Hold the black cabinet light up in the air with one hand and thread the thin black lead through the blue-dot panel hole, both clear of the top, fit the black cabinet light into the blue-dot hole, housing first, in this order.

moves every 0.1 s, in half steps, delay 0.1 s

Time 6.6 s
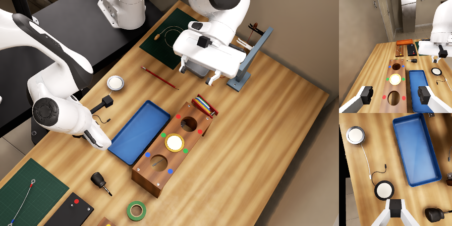C563 R474774371534589529565500424000e378655396 L545722389456533416415516551072e500654515

R475538506502498498540
R475538506502498498540
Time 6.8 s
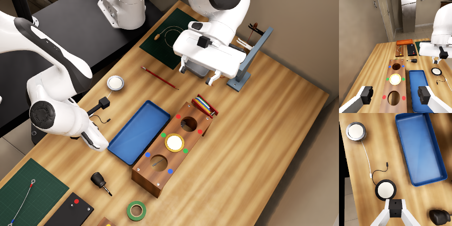C563 R471778372535589530565500424010e379655395 L545722389456533416415516551072e500654515

R475536506502498498540
R477536506502498498530
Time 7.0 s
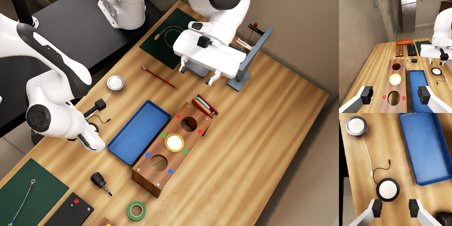C563 R468782372536588531566500425050e381655394 L545722389456533416415516551072e500654515

R481536507502498498500
R487536509502496498500
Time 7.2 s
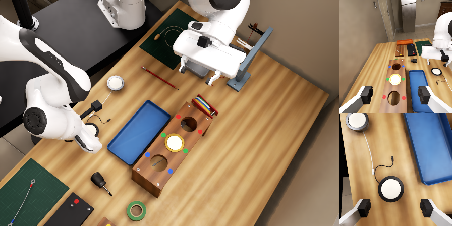C563 R466786373536587532567500425080e383656393 L545722389456533416415516551072e500654515

R495532510502498498500
R503528508
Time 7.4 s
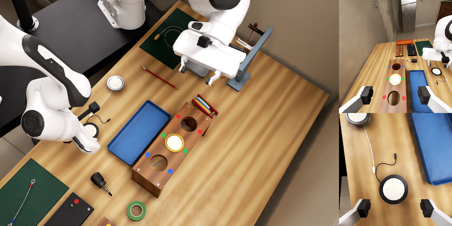C563 R464791374537587533568500426080e385657391 L545722389456533416415516551072e500654515

R509526509
R509526509
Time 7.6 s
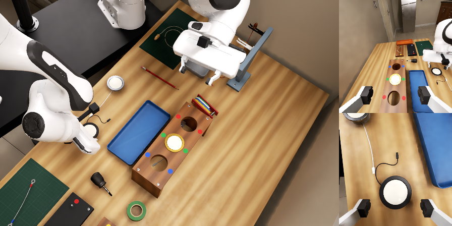C563 R465794375537586534568500426080e388658389 L545722389456533416415516551072e500654515

R509522509
R507518509
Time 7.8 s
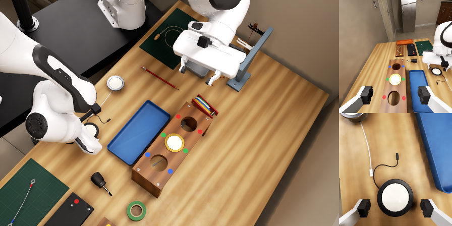C563 R466797376537587534568500426080e392659387 L545722389456533416415516551072e500654515

R504512506
hold
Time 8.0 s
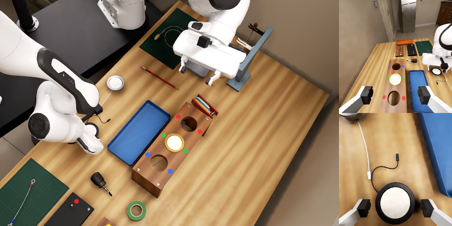C563 R467799377537587534568500426080e394660386 L545722389456533416415516551072e500654515

hold
R500498500500500500460
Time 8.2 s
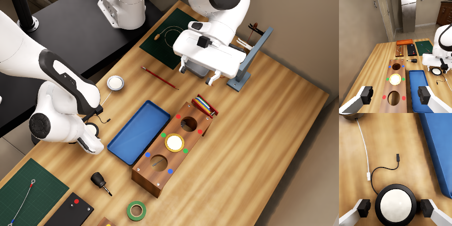C563 R467799377537587534568500426080e395661386 L545722389456533416415516551072e500654515

R500500500500500500460
R500500500500500500460
hold
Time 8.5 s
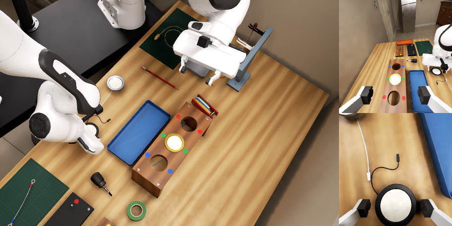C563 R467799377537587534568500426070e395661386 L545722389456533416415516551072e500654515

R500500500500500500460
R500500500500500500490
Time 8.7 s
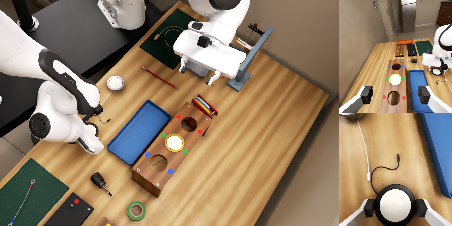C563 R467799377537587534568500426064e395661386 L545722389456533416415516551072e500654515

R500500500500500500490
R500500500500500500490
hold
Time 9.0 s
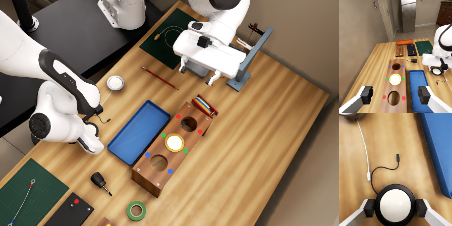C563 R467799377537587534568500426064e395661386 L545722389456533416415516551072e500654515

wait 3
R500480500 L496502496500500500478
R502460498 L495506492500500502500
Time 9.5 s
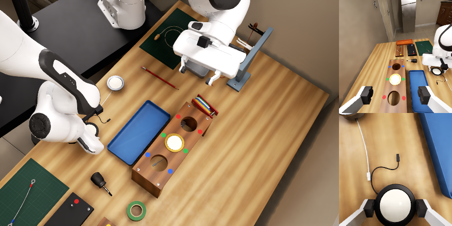C563 R467799377537587534567500426064e395661386 L545722389456533416415516551072e500654515

R506444496498500502500 L491508489500502502500
R513438491498502502500 L493510487498502504500
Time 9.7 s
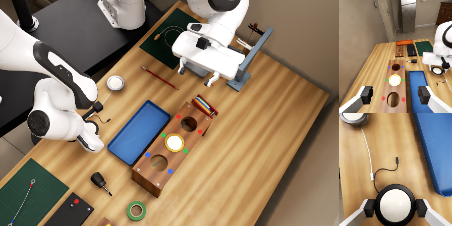C563 R467795377537587534567500426064e391659388 L544722388456533416415516551072e500654514

R523428486496504504500 L487512485
R530422480496506506500 L487514481498500504500
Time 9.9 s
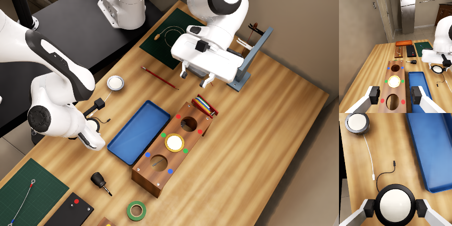C563 R468788376536587533567500426064e385657392 L544724387455532417416515551050e501654513

R534418479496506504500 L486516479500502506500
R536420477496506504500 L484516477500502506500
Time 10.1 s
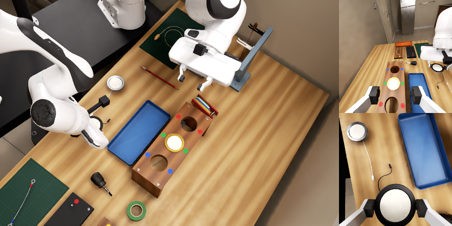C563 R472777374535589530565501424064e380655395 L542726384454530416415514551050e502654511

R538422477496506504500 L482516476498502504500
R542422475498506500500 L484518477498502506500
